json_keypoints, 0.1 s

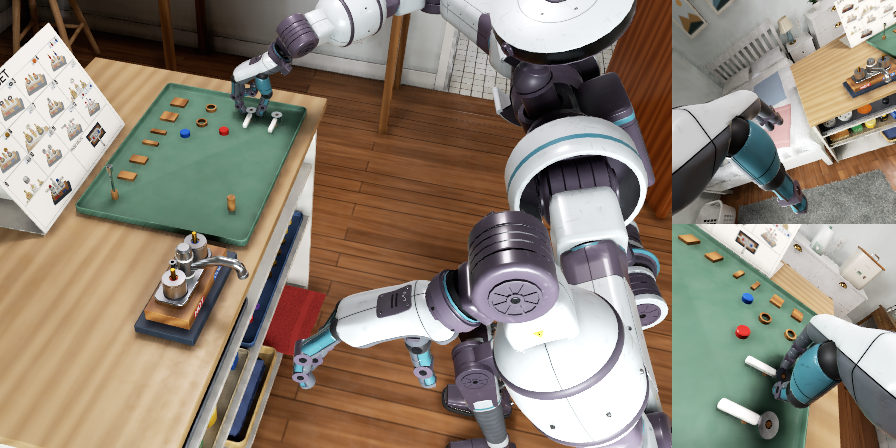R 755 -380 865, 0 -1 -100, 99 -16 0, 11, tips 22 37 153, 24 80 155, 8 55 82. L 451 679 1229, 1 0 -100, -100 0 -1, 119, tips 21 14 152, 30 -130 154, 6 -130 154. Camera 505 1171 1927, 0 -73 -68, -100 -6 6
{"right": {"points": [755.4, -379.0, 985.0, 740.0, -377.5, 865.0, 770.1, -382.3, 864.9], "thumb": [21.6, 36.5, 153.2], "index": [23.5, 80.2, 154.6], "middle": [8.5, 54.7, 81.6]}, "left": {"points": [450.1, 679.4, 1348.5, 381.3, 679.0, 1228.1, 520.3, 679.1, 1229.0], "thumb": [21.4, 13.5, 151.9], "index": [29.9, -129.6, 153.6], "middle": [5.8, -130.1, 154.5]}}

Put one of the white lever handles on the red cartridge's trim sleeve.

{"right": {"points": [755.6, -379.0, 986.4, 745.4, -378.3, 866.4, 765.1, -381.4, 866.3], "thumb": [23.5, 52.9, 149.0], "index": [25.6, 65.0, 150.5], "middle": [8.5, 55.2, 79.1]}, "left": {"points": [450.2, 679.4, 1348.5, 381.5, 679.2, 1228.1, 520.5, 679.0, 1228.9]}}
